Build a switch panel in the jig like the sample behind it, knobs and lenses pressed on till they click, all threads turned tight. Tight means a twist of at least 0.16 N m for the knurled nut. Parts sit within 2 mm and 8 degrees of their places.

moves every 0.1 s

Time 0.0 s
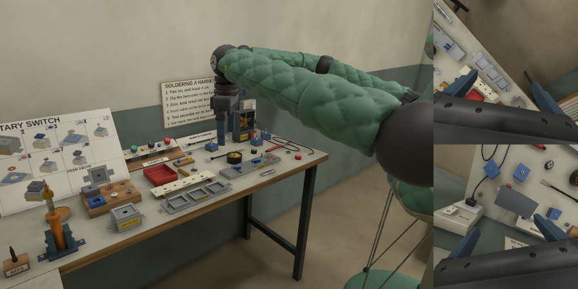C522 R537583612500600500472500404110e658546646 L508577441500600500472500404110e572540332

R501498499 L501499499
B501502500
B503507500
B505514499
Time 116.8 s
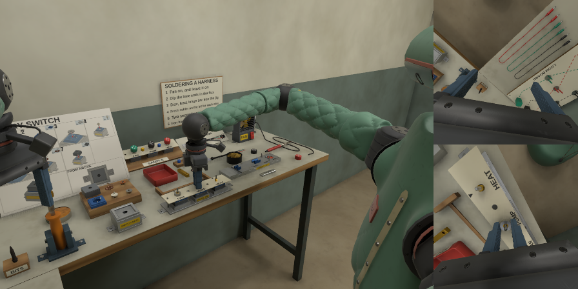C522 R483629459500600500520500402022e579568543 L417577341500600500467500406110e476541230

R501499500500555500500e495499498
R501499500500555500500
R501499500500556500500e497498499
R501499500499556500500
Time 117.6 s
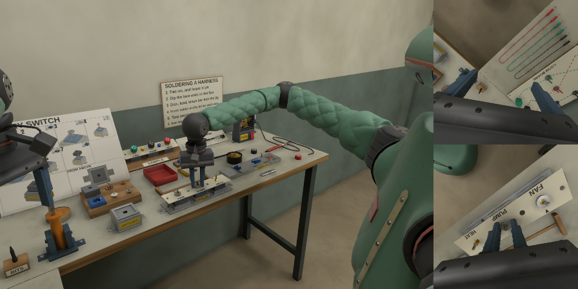C522 R484629459500600500401500487022e578565542 L417577341500600500467500406110e476541230

R501499500500554500500e497498499
R501499500500541500500
R501499500500526500510
R501499499500513500500
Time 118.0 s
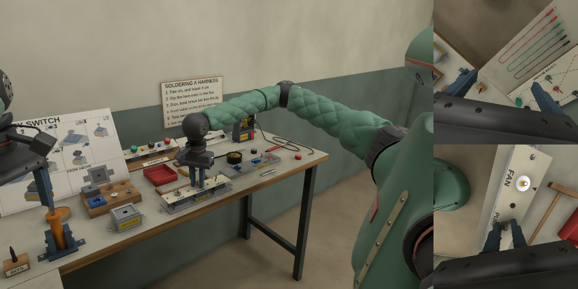C522 R484629459500600500408500539022e579564542 L417577341500600500467500406110e476541230

hold
hold
R501498500500496500500
R501498500500477500500e496501499
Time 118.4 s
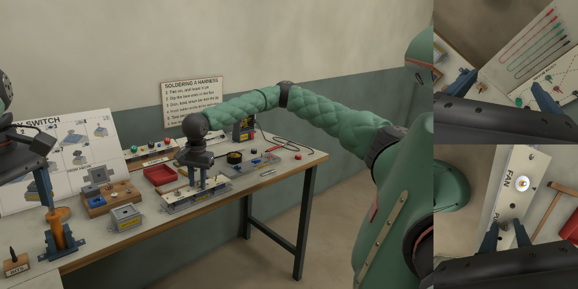C522 R484629459500600500406500535032e578564542 L417577341500600500467500406110e476541230

R501498500500457501500
R501498500500446501500e496505499
R501499500500444500500
R501499500500443500500e496503499
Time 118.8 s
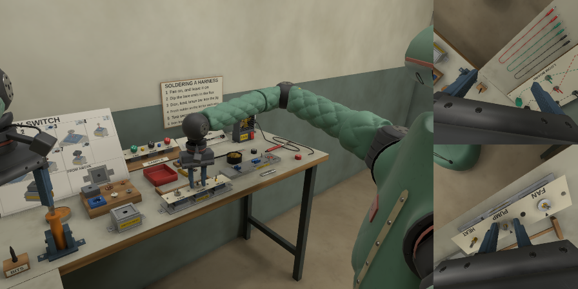C522 R484629459500600500409500459032e579565542 L417577341500600500467500406110e476541230

R501500500500445500500
R501499500500445500500
R501499500500445500500e496503499
R501498500500445500500
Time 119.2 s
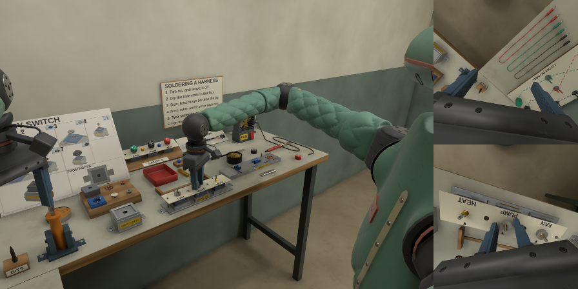C522 R484629459500600500468500405032e579566543 L417577341500600500467500406110e476541230

R501498500500445500500
R501499500500444500500e494505498
R501499500500445500500
R501499500500445500500e496502499
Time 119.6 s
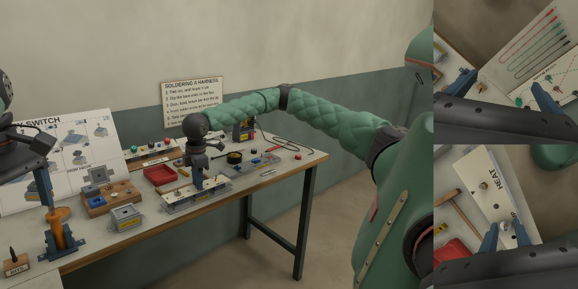C522 R484629459500600500547500412032e578568543 L417577341500600500467500406110e476541230

R501499500500444500500
R501498500500445501500
R501499500500445500500e495506499
R501499500500445500500
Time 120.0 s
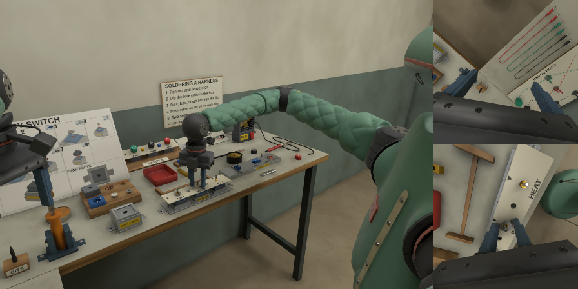C522 R484629459500600500597499474032e578569543 L417577341500600500467500406110e476541230

R501498499500445500500e494503498
R501499500500444500500
R501499500500445501500e497503499
R501499500499444501500
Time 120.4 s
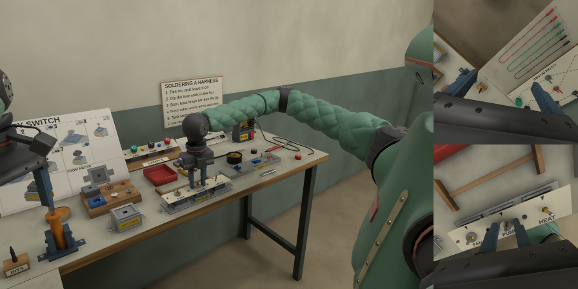C522 R484629459500600500585500553032e578570543 L417577341500600500467500406110e476541230

R501498500500444500500e496503499
R501499500500444500500
R501499499500445500500e496503499
R501499500500446500500
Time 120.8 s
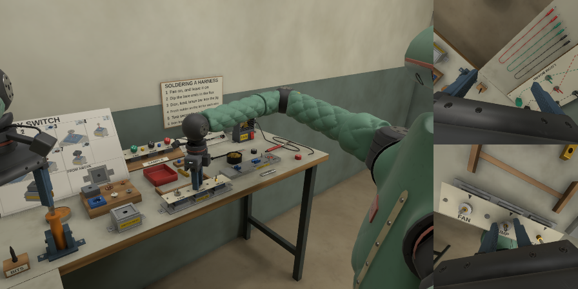C522 R484629459500600500520500598032e578571543 L417578341500600500467500406110e476541230

R501498500500446501500e497501499
R501498500500458501500
R501498500500474500469
R501499500500486500500
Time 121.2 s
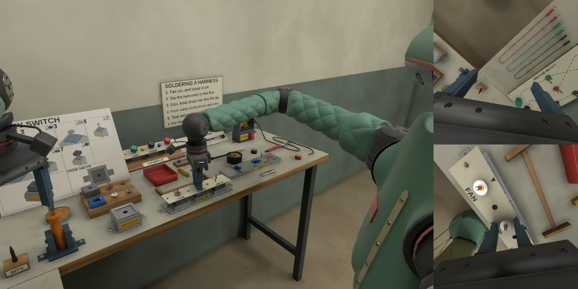C522 R484629459500600500469500595032e578571543 L417577341500600500467500406110e476541230

R500499500500494500500
R501499500500498500500
hold
hold
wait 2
